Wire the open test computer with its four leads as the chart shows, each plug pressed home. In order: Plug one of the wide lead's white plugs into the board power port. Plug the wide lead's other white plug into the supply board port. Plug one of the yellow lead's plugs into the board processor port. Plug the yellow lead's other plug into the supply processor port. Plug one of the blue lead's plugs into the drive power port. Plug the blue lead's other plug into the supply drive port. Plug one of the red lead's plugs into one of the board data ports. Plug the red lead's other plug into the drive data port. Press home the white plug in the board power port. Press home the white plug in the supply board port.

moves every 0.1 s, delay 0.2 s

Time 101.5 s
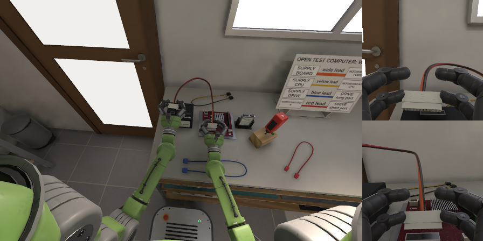C555 R541663361510500600600500490031t518477630i518523630m482531632r482469632e551649225 L489639376510483598599500490031t518523631i518476630m482468632r482531632e449648245

hold
hold
hold
hold
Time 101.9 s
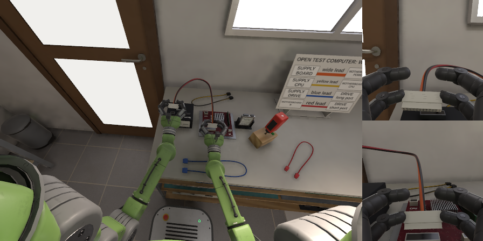C555 R541663361510500600600500490031t518477630i518523630m482531632r482469632e551649225 L489639376510483598599500490031t518523631i518476630m482468632r482531632e449648245

hold
hold
hold
hold
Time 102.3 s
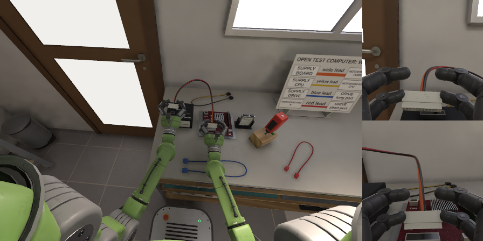C555 R541663361510500600600500490031t518477630i518523630m482531632r482469632e551649225 L489639376510483598599500490031t518523631i518476630m482468632r482531632e449648245

hold
hold
hold
hold
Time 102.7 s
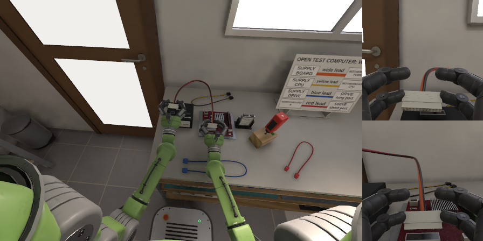C555 R541663361510500600600500490031t518477630i518523630m482531632r482469632e551649225 L489639376510483598599500490031t518523631i518476630m482468632r482531632e449648245

hold
hold
hold
hold
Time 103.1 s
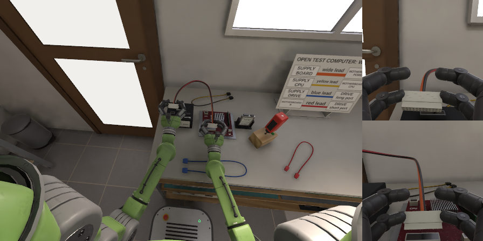C555 R541663361510500600600500490031t518477630i518523630m482531632r482469632e551649225 L489639376510483598599500490031t518523631i518476630m482468632r482531632e449648245

hold
hold
hold
hold
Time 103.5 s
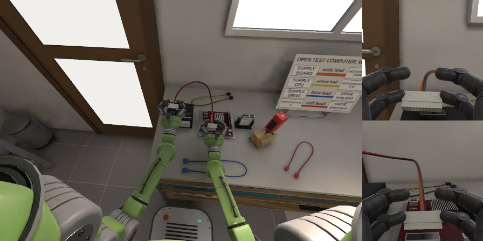C555 R541663361510500600600500490031t518477630i518523630m482531632r482469632e551649225 L489639376510483598599500490031t518523631i518476630m482468632r482531632e449648245

hold
hold
hold
hold
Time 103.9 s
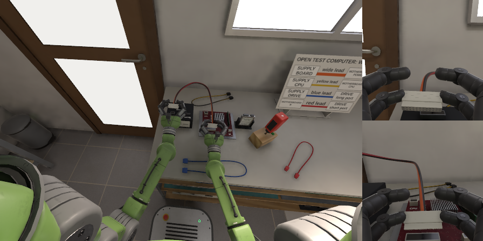C555 R541663361510500600600500490031t518477630i518523630m482531632r482469632e551649225 L489639376510483598599500490031t518523631i518476630m482468632r482531632e449648245

hold
hold
hold
hold
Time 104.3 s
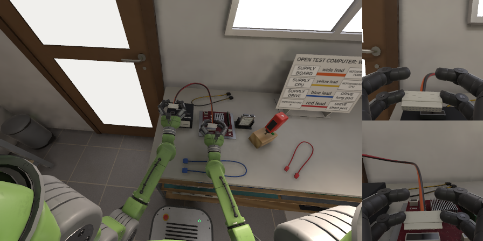C555 R541663361510500600600500490031t518477630i518523630m482531632r482469632e551649225 L489639376510483598599500490031t518523631i518476630m482468632r482531632e449648245

hold
hold
hold
hold
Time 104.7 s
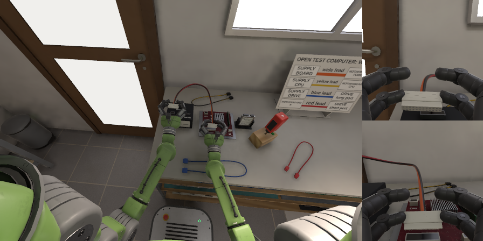C555 R541663361510500600600500490031t518477630i518523630m482531632r482469632e551649225 L489639376510483598599500490031t518523631i518476630m482468632r482531632e449648245

hold
hold
hold
hold
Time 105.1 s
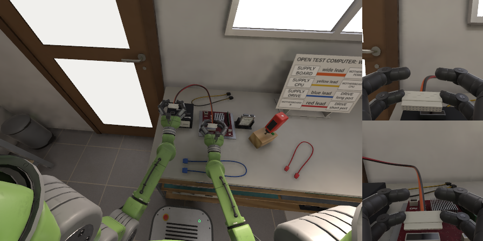C555 R541663361510500600600500490031t518477630i518523630m482531632r482469632e551649225 L489639376510483598599500490031t518523631i518476630m482468632r482531632e449648245

hold
hold
hold
hold
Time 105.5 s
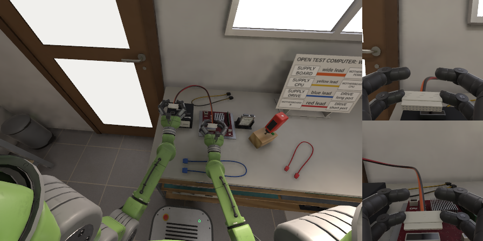C555 R541663361510500600600500490031t518477630i518523630m482531632r482469632e551649225 L489639376510482598599500490031t518523631i518476630m482468632r482531632e449648245

hold
hold
hold
hold
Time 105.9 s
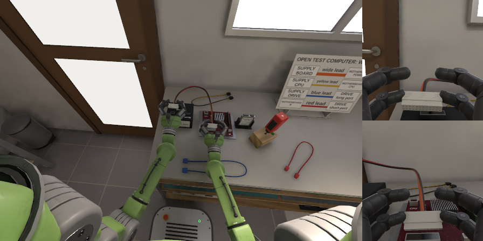C555 R541663361510500600600500490031t518477630i518523630m482531632r482469632e551649225 L489639376510483598599500490031t518523631i518476630m482468632r482531632e449648245

hold
hold
hold
hold
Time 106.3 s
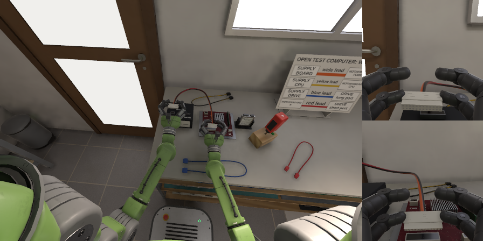C555 R541663361510500600600500490031t518477630i518523630m482531632r482469632e551649225 L489639376510483598599500490031t518523631i518476630m482468632r482531632e449648245

hold
hold
hold
hold
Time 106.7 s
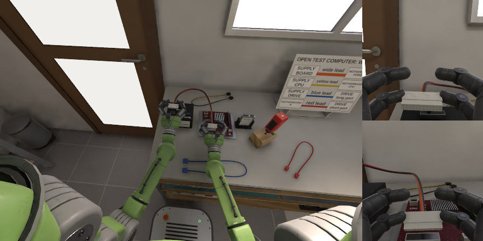C555 R541663361510500600600500490031t518477630i518523630m482531632r482469632e551649225 L489639376510483598599500490031t518523631i518476630m482468632r482531632e449648245

hold
hold
hold
hold
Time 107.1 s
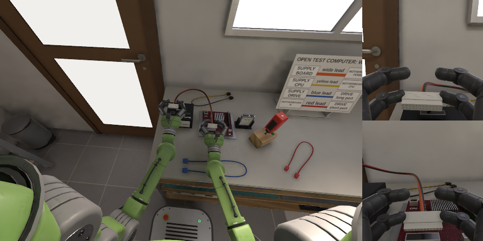C555 R541663361510500600600500490031t518477630i518523630m482531632r482469632e551649225 L489639376510483598599500490031t518523631i518476630m482468632r482531632e449648245

hold
hold
hold
hold
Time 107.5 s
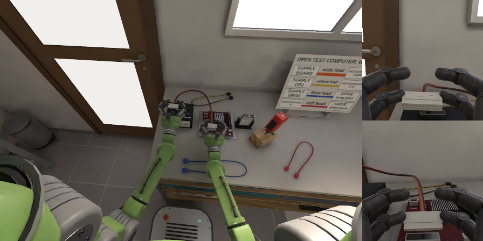C555 R541663361510500600600500490031t518477630i518523630m482531632r482469632e551649225 L489639376510483598599500490031t518523631i518476630m482468632r482531632e449648245

hold
hold
hold
hold
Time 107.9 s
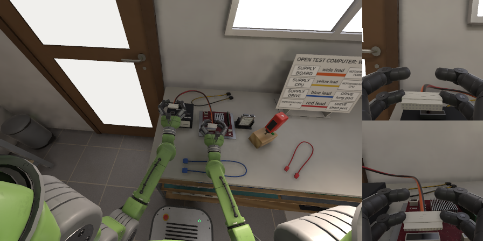C555 R541663361510500600600500490031t518477630i518523630m482531632r482469632e551649225 L489639376510483598599500490031t518523631i518476630m482468632r482531632e449648245

hold
hold
hold
hold
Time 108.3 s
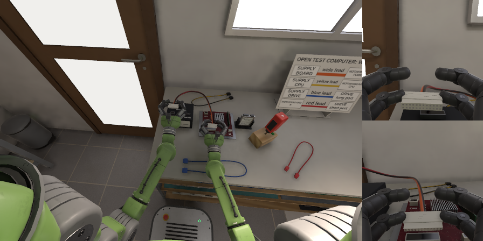C555 R541663361510500600600500490031t518477630i518523630m482531632r482469632e551649225 L489639376510483598599500490031t518523631i518476630m482468632r482531632e449648245

hold
hold
hold
hold
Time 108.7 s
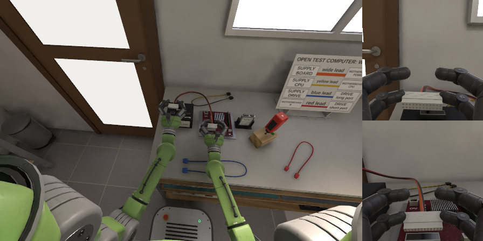C555 R541663361510500600600500490031t518477630i518523630m482531632r482469632e551649225 L489639376510483598599500490031t518523631i518476630m482468632r482531632e449648245

hold
hold
hold
hold
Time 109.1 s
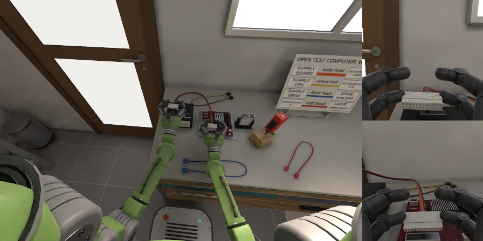C555 R541663361510500600600500490031t518477630i518523630m482531632r482469632e551649225 L489639376510483598599500490031t518523631i518476630m482468632r482531632e449648245

hold
hold
hold
hold
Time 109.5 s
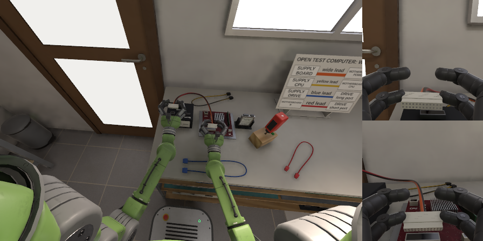C555 R541663361510500600600500490031t518477630i518523630m482531632r482469632e551649225 L489639376510483598599500490031t518523631i518476630m482468632r482531632e449648245

hold
hold
hold
hold
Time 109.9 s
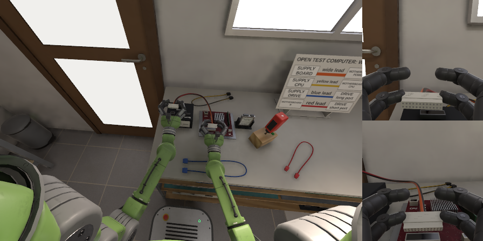C555 R541663361510500600600500490031t518477630i518523630m482531632r482469632e551649225 L489639376510483598599500490031t518523631i518476630m482468632r482531632e449648245

hold
hold
hold
hold
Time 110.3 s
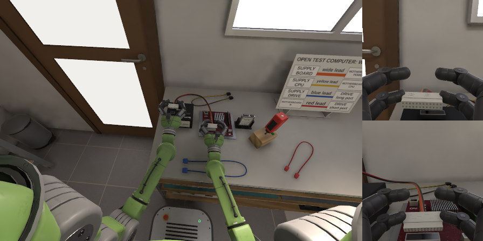C555 R541663361510500600600500490031t518477630i518523630m482531632r482468632e551649225 L489639376510483598599500490031t518523631i518476630m482468632r482531632e449648245

hold
hold
hold
hold
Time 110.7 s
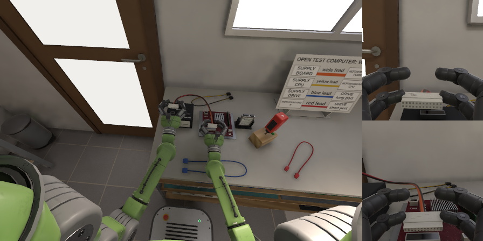C555 R541663361510500600600500490031t518477630i518523630m482531632r482468632e551649225 L489639376510483598599500490031t518523631i518476630m482468632r482531632e449648245

hold
hold
hold
hold
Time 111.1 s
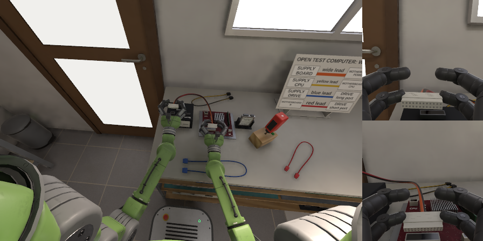C555 R541663361510500600600500490031t518477630i518523630m482531632r482468632e551649225 L489639376510483598599500490031t518523631i518476630m482468632r482531632e449648245

hold
hold
hold
hold
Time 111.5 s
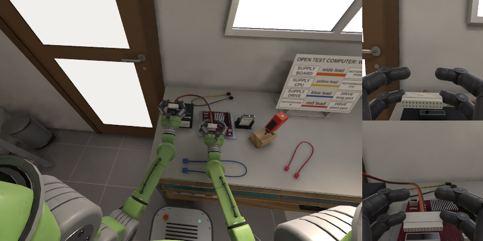C555 R541663361510500600600500490031t518477630i518523630m482531632r482469632e551649225 L489639376510482598599500490031t518523631i518476630m482468632r482531632e449649245

hold
hold
hold
hold
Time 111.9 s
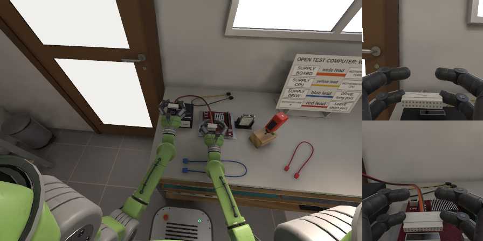C555 R541663361510500600600500490031t518477630i518523630m482531632r482468632e551649225 L489639376510482598599500490031t518523631i518476630m482468632r482531632e449649245

hold
hold
hold
hold
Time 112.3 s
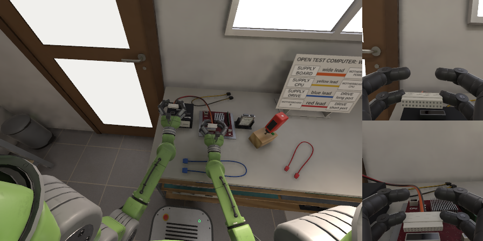C555 R541663361510500600600500490031t518477630i518523630m482531632r482468632e551649225 L489639376510482598599500490031t518523631i518476630m482468632r482531632e449649245

hold
hold
hold
hold
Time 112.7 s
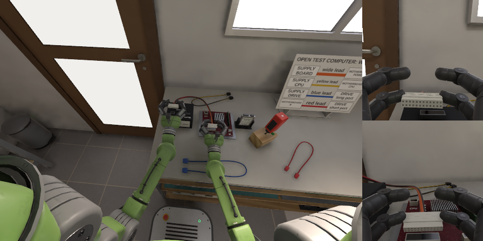C555 R541663361510500600600500490031t518477630i518523630m482531632r482469632e551649225 L489639376510482598599500490031t518523631i518476630m482468632r482531632e449649245

hold
hold
hold
hold
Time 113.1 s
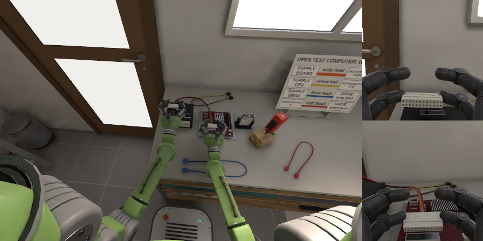C555 R541663361510500600600500490031t518477630i518523630m482531632r482469632e551649225 L489639376510482598599500490031t518523631i518476630m482468632r482531632e449649245

hold
hold
hold
hold
